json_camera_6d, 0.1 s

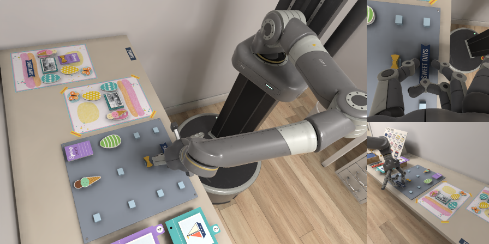R -43 111 884, -34 9 94, 90 -27 35, 28, tips 0 -33 176, 30 126 155, 0 18 178, -30 -25 119. Camera 1631, 18 -58 -80
{"arm": {"position": [-0.043, 0.111, 0.884], "rotation": [-0.289, -0.957, -0.010, 0.897, -0.274, 0.347], "gripper": 0.028, "thumb": [0.000, -0.033, 0.176], "index": [0.030, 0.126, 0.155], "middle": [0.000, 0.018, 0.178], "ring": [-0.030, -0.025, 0.119]}}

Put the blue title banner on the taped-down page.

{"arm": {"position": [-0.042, 0.113, 0.887], "rotation": [-0.289, -0.957, -0.008, 0.896, -0.274, 0.349], "gripper": 0.028, "thumb": [0.000, -0.033, 0.176], "index": [0.030, 0.126, 0.155], "middle": [0.000, 0.018, 0.178], "ring": [-0.030, -0.025, 0.119]}}
